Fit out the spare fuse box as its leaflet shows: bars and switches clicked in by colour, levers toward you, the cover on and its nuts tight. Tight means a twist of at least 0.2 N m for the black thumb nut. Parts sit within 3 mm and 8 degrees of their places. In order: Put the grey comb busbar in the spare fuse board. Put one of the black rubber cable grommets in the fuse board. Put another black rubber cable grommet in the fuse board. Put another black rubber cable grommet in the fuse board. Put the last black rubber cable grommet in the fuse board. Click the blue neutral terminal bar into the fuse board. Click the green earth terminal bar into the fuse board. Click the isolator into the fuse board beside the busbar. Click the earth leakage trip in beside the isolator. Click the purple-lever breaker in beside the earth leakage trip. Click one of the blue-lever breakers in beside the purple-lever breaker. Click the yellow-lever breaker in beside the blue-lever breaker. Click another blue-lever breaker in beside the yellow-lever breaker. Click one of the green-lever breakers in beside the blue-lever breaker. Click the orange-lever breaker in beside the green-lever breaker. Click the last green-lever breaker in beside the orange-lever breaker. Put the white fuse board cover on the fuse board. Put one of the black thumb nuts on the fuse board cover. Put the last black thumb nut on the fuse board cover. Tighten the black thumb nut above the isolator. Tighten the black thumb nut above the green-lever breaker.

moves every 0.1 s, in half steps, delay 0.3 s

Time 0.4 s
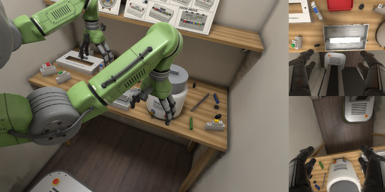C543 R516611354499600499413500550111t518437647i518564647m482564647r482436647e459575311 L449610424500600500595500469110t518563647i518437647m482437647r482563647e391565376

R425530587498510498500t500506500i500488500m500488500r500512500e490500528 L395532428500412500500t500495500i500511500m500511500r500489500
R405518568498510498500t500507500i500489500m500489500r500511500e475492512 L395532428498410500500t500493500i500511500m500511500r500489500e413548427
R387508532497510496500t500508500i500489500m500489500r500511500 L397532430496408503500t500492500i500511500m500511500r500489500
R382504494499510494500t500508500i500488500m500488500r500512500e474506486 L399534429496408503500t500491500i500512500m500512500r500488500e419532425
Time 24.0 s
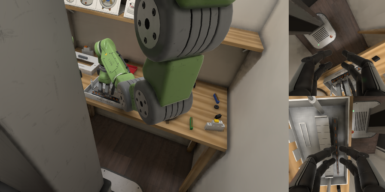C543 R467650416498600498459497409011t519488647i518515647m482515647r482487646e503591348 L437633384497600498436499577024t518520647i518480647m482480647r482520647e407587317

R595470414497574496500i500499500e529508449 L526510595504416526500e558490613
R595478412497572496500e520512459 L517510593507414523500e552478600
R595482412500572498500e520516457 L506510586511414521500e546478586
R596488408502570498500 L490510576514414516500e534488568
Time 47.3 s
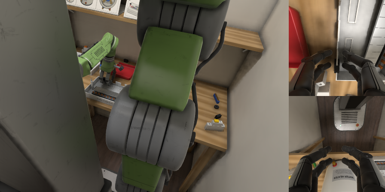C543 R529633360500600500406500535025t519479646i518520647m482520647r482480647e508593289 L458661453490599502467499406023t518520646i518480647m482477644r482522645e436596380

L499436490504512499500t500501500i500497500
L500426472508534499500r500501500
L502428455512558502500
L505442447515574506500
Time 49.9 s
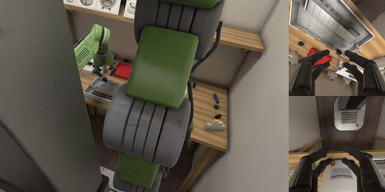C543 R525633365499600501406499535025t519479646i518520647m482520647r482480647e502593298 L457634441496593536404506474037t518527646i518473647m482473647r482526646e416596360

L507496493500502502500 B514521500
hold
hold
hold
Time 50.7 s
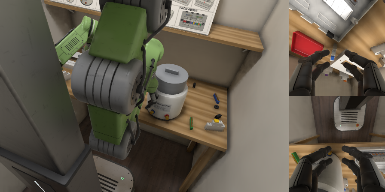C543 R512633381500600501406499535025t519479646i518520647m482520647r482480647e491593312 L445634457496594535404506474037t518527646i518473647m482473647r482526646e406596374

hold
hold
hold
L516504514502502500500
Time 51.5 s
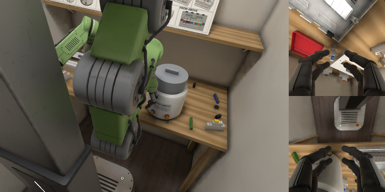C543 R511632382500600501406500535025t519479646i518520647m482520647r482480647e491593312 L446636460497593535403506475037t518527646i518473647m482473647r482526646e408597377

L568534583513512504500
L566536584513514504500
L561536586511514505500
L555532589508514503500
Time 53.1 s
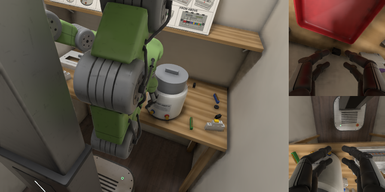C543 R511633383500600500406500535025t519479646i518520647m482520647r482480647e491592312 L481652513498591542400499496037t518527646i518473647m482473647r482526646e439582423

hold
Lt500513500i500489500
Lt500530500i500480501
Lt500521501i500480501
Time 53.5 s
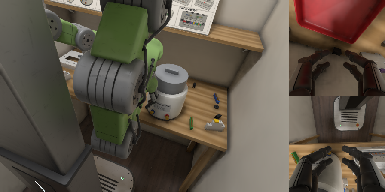C543 R511633383500600500406500535025t519479646i518520647m482520647r482480647e491592312 L481652513498591542400500497037t518527646i518473647m482473647r482526646e439582423

Lt500521499i500480500
Lt500522496i500480498
Lt500523495i500480497
Lt500518495i500480495
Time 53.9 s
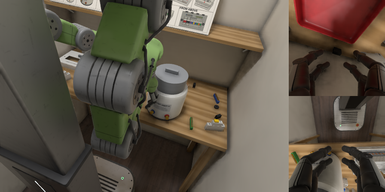C543 R511633383500600500406500535025t519479646i518520647m482520647r482480647e491592312 L481652513498591542400500497083t518552647i518453648m482473647r482526646e439582423

Lt500513497i500480494
Lt500510497i500482493
Lt500509497i500486495
Lt500509496i500490496
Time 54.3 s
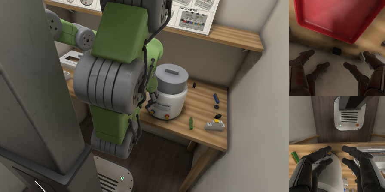C543 R511633383500600500406500535025t519479646i518520647m482520647r482480647e491592312 L481652513498591542400500497126t518577642i518429643m482473647r482526646e439582423

Lt500508497i500493497
Lt500507497i500493497
Lt500507496i500494497
Lt500508495i500495498
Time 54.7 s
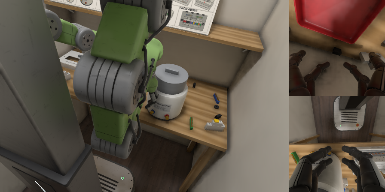C543 R511633383500600500406500535025t519479646i518520647m482520647r482480647e491592312 L481652513498591542400500497126t518589637i518414638m482473647r482526646e439582423

Lt500507495i500495498
Lt500506496i500495498
Lt500504497i500495497
Lt500501498i500494496
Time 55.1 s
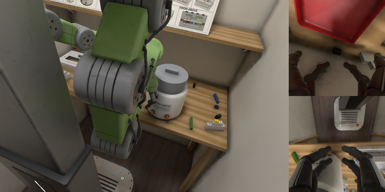C543 R511633383500600500406500535025t519479646i518520647m482520647r482480647e491592312 L481652513498591542400500497126t518599632i518407635m482473647r482526646e439582423

Li500494495
Lt500498501i500495496
Lt500497501i500496497
Lt500497502
Lt500498501
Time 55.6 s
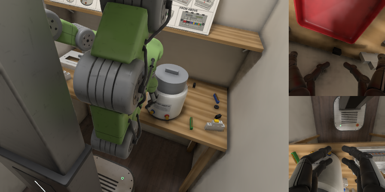C543 R511633383500600500406500535025t519479646i518520647m482520647r482480647e491592312 L481652513498591542400500497126t518601629i518399630m482473647r482526646e439582423

L498502498500506500500
L494512499500520498500
L490522499500532498500
L490528501500530500500
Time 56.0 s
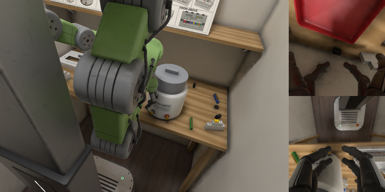C543 R511633383500600500406500535025t519479646i518520647m482520647r482480647e491592312 L481652513499591542400500498126t518598631i518396628m482473647r482526646e439582423

L494528501500520500500
L498528498500510498500
L498528498
L498524498502502500500
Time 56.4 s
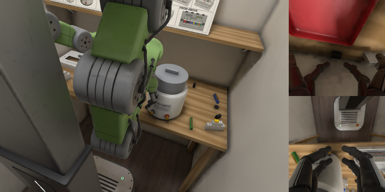C543 R511633383500600500406500535025t519479646i518520647m482520647r482480647e491592312 L480657513507591541401500517126t518598631i518396628m482473647r482526646e436584423

L498518498
L500510498
L500504498
hold
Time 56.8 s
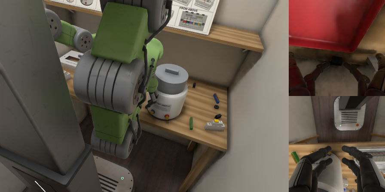C543 R511633383500600500406500535025t519479646i518520647m482520647r482480647e491592312 L479663513508591542402500519126t518598631i518396628m482473647r482526646e436584424

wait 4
L498496498
hold
hold
hold
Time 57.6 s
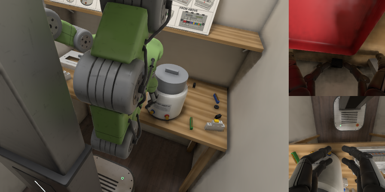C543 R511633383500600500406500535025t519479646i518520647m482520647r482480647e491592312 L480664513508591542402500519126t518598631i518396628m482473647r482526646e436584424

Lm500511501r500490501
hold
Lm500511500r500489500
Lm500513498r500487499
Lm500515497r500486498
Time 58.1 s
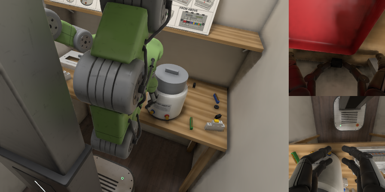C543 R511633383500600500406500535025t519479646i518520647m482520647r482480647e491592312 L479663513508591542402500519126t518598631i518396628m482478648r482522648e436584424

hold
hold
Lr500486496
hold
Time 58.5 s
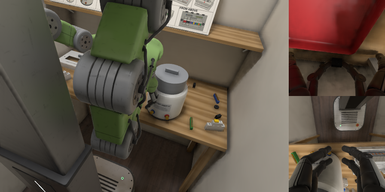C543 R511633383500600500406500535025t519479646i518520647m482520647r482480647e491592312 L479663513508590542402500519126t518598631i518396628m482479650r482521650e436584424

hold
hold
hold
Le500504502
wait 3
L498486498
L497470496e495510493
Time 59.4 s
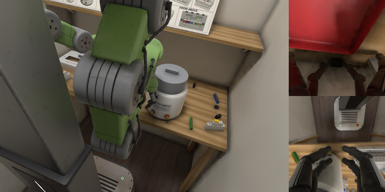C543 R511633383500600500406500535025t519479646i518520647m482520647r482480647e491593312 L479663513508590542402500519126t518598631i518396628m482479650r482521650e436585424

L495460491498506502500
L487462480499516504500
L475464463499532508500
L464470442500546514500
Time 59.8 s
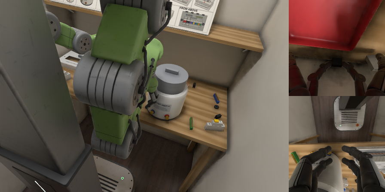C543 R511633383500600500406500535025t519479646i518520647m482520647r482480647e491593312 L479659512508591541402500521126t518598631i518396628m482479650r482521650e434587422

L451476422501566518500
L441480407499580520500
L433482400499588522500
L431480401497590521500
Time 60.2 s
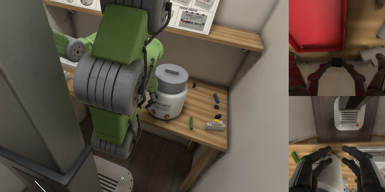C543 R511633383500600500406500535025t519479646i518520647m482520647r482480647e491593312 L472652502513592538414492550126t518598631i518396628m482479650r482521650e426593410

L428482403497590519500
L426482407494590517500
L422486408492592515500
L417488411490590512500
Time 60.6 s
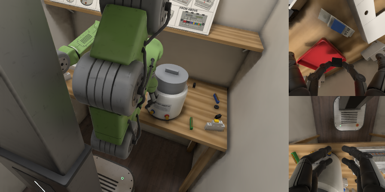C543 R511633383500600500406500535025t519479646i518520647m482520647r482480647e491593312 L458648481521594527462483591126t518598631i518396628m482479650r482521650e415598394

L409494414487586506500
L401502417482582503500
L396510422480578499500
L395520428477570497500
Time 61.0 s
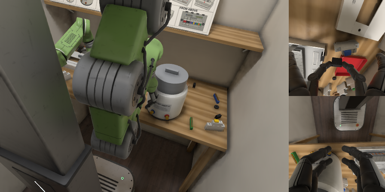C543 R511633383500600500406500535025t519479646i518520647m482520647r482480647e491593312 L442646462524597507524487596126t518598631i518396628m482479650r482521650e409596384

L400526437477560493500
L412530446479550493500
L425532458483540492500
L441532466485530494500
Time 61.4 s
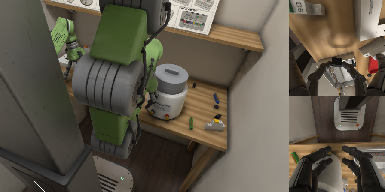C543 R511633383500600500406500535025t519479646i518520647m482520647r482480647e491593312 L421649447525595482567497574126t518598631i518396628m482479650r482521650e407591382

L458530478490520497500
L474526486494514499500
L487522492496508499500
L493516495
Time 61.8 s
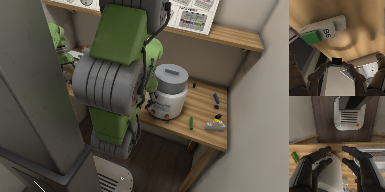C543 R511633383500600500406500535025t519479646i518520647m482520647r482480647e491593312 L409654440524591468581499559126t518598631i518396628m482479650r482521650e406589384

L497510496
L498506498
hold
hold
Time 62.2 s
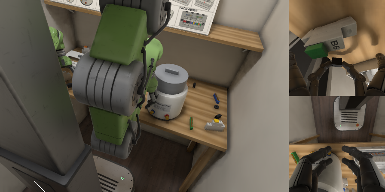C543 R511633383500600500406500535025t519479646i518520647m482520647r482480647e491593312 L406659438524590464584500555126t518598631i518396628m482479650r482521650e405589386

hold
hold
hold
L502500500
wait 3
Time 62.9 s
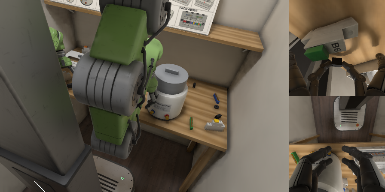C543 R511633383500600500406500535025t519479646i518520647m482520647r482480647e491593312 L406659438523590464584500555126t518598631i518396628m482479650r482521650e405589386

L500500498
L500504498
L500506498
L500506500
L500508500
L500508498
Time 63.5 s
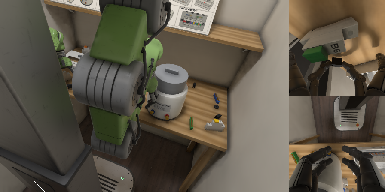C543 R511633383500600500406500535025t519479646i518520647m482520647r482480647e491593312 L406660438523591464584500555126t518598631i518396628m482479650r482521650e405590386

L502508498
L502506498
L500506498
L500506500
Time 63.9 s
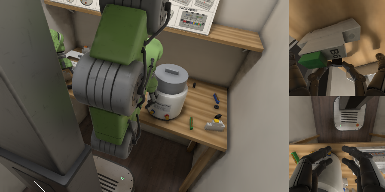C543 R511633383500600500406500535025t519479646i518520647m482520647r482480647e491593312 L406662438523590464584500555126t518598631i518396628m482479650r482521650e405590386

L500506500
hold
hold
Lm500491500r500509500
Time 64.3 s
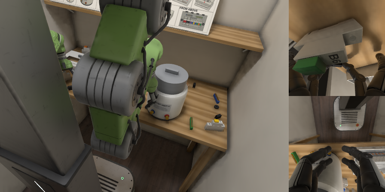C543 R511633383500600500406500535025t519479646i518520647m482520647r482480647e491593312 L406663438523590464584500555126t518598631i518396628m482479650r482521650e405591387

Lm500487500r500513500
Lm500487500r500513500
Lm500490499r500510499
Lm500498498r500502498
Lm500502498r500498498
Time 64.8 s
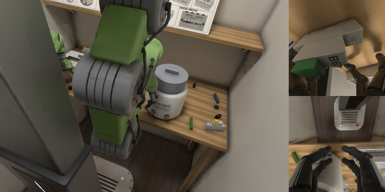C543 R511633383500600500406500535025t519479646i518520647m482520647r482480647e491593312 L406663438523590464584500555126t518598631i518396628m482469650r482531650e405591387

Lm500503498r500497498
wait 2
L500482498
L500464498
L500458500
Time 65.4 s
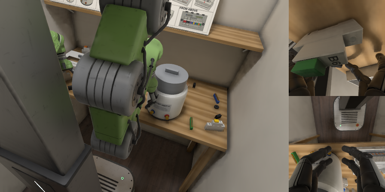C543 R511633383500600500406500535025t519479646i518520647m482520647r482480647e491593312 L406663438523591464584500555126t518598631i518396628m482469647r482531647e405591387

L500464500
L500476498
L500486498
hold
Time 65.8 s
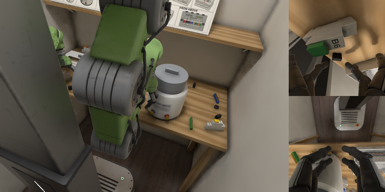C543 R511633383500600500406500535025t519479646i518520647m482520647r482480647e491593312 L406656438523591465584500555126t518598631i518396628m482469647r482531647e405588386

hold
L500500500
hold
hold
hold
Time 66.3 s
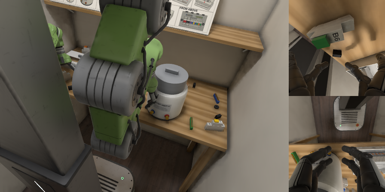C543 R511633383500600500406500535025t519479646i518520647m482520647r482480647e491593312 L406654438523591464584500555126t518598631i518396628m482469647r482531647e405587386

Lt500477514i500511509
Lt500470517i500518514
Lt500470515i500518513
Lt500471509i500519511
Lt500478505i500520510
Lt500483502i500520509
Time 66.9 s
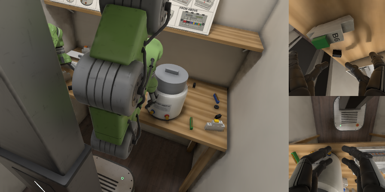C543 R511633383500600500406500535025t519479646i518520647m482520647r482480647e491593312 L406654438523590464584500555126t518575645i518407637m482469647r482531647e405587386

Lt500488499i500521507
Lt500489498i500516505
Lt500488497i500511502
Lt500488496i500509501
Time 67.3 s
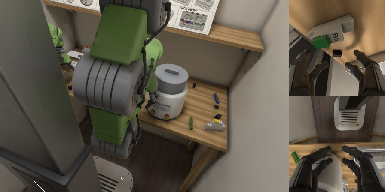C543 R511633383500600500406500535025t519479646i518520647m482520647r482480647e491593312 L406654438523590464584500555103t518549652i518430649m482469647r482531647e405587386

hold
Li500507500
Li500506500
Li500506499
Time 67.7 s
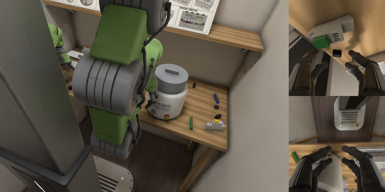C543 R511633383500600500406500535025t519479646i518520647m482520647r482480647e491593312 L406654438523590464584500555072t518533648i518445652m482469647r482531647e405587386

Li500506499
Li500506499
Li500506499
Li500506498
Li500506498
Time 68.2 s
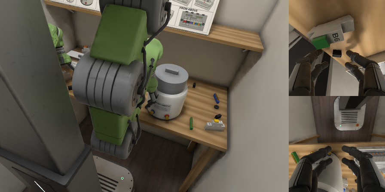C543 R511633383500600500406500535025t519479646i518520647m482520647r482480647e491593312 L406654438523590464584500555058t518531646i518456651m482469647r482531647e405587386

Li500506498
Li500506498
Li500506498
Lt500499500i500506498m500502500r500498500
R496500486 L497488505499486506500t500493500i500509499m500506500r500492500
R492498473 L493472509498468516500t500490500i500506499r500495500
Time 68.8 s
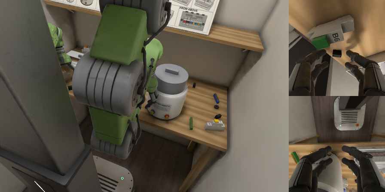C543 R511633383500600500406500535025t519479646i518520647m482520647r482480647e491593312 L406654438523590464584500555049t518531646i518466648m482469647r482531647e405587386

R488498455 L488454516495446525500t500495500i500506500m500506500r500494500
R486500445 L483442521494430531500t500495500i500506500m500506500r500494500e500476500
R487500447 L477442525495418533500r500495500e499466504
R490500461 L471450526497414533500t500493498i500509497m500510497r500490497e497470506
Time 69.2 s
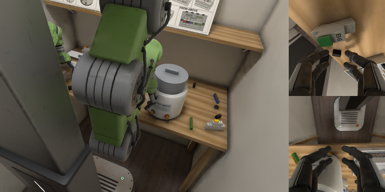C543 R510632379500600500406500535025t519479646i518520647m482520647r482480647e489592307 L405651440522592467574506567034t518524646i518474647m482474647r482526647e405586385

R495500477 L466462529496412531500t500499500i500502500m500502500r500499500e497480508
L462472530496412531500e494492513
L458480530496410529500m500497501
L454486531498410527500
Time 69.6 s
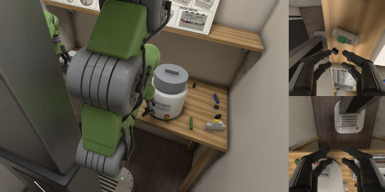C543 R508632370500600501406500535025t519479646i518520647m482520647r482480647e486588298 L400640445517595476522520595021t518518646i518481646m482482646r482518646e405581386

L450490531499410524500e491510519
L448494532501410522500e489508520
L446496530503410520500
L448496530504412518500
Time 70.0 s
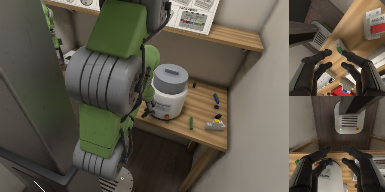C543 R508632370500600500406500535025t519479646i518520647m482520647r482480647e486588298 L390636452511598483456521588024t518520646i518480647m482480647r482520647e403582390

L457494524504428514500
L468496519503448510500
L481498511503470506500
L494500503501488504500
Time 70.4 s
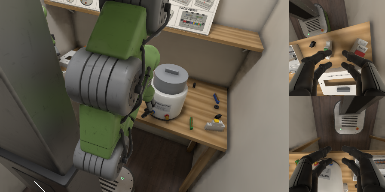C543 R508632370500600501406500535025t519479646i518520647m482520647r482480647e486588298 L379635459507599490411511545024t518520646i518480647m482480647r482520647e400585394

hold
L502498498
hold
B499493500
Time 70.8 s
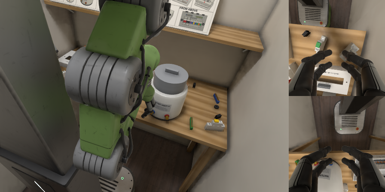C543 R508632370500600500406500535025t519479646i518520647m482520647r482480647e486588298 L376635461505600492404507527024t518520646i518480647m482480647r482520647e400587395

B496480500
B493464501
R511502492500500502500 B492453501
B491449500
